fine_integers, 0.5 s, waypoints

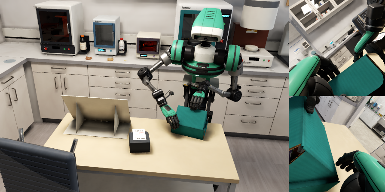R 500 -133 908, -2 17 -99, 64 76 12, 79, tips 15 -1 124, 21 94 125, 4 94 125, -13 95 122, -28 95 107. L 403 -19 995, 54 -11 -84, -82 16 -55, 43, tips 15 -18 125, 21 -75 125, 3 -76 126, -12 -76 121, -28 -78 109. Base. Camera 1925 39 1818, -87 -23 -45, -27 96 3
50009,-13254,90812,-10320,-28752,-2317,7947,1522,-65,12423,2097,9380,12515,413,9383,12533,-1264,9469,12176,-2765,9492,10683,40274,-1860,99518,-17237,20879,-6249,4278,1478,-1780,12455,2106,-7543,12480,348,-7573,12553,-1226,-7597,12115,-2773,-7832,10890,0,0,0

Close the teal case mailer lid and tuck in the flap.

49473,-12555,90018,-10325,-28754,-2319,7923,1528,-55,12426,2091,9353,12498,430,9374,12523,-1261,9487,12175,-2767,9496,10681,39830,-1870,99397,-17275,20834,-6243,4178,1537,-1805,12483,2097,-7331,12524,360,-7581,12502,-1227,-7607,12115,-2776,-7835,10939,3,-5,-2
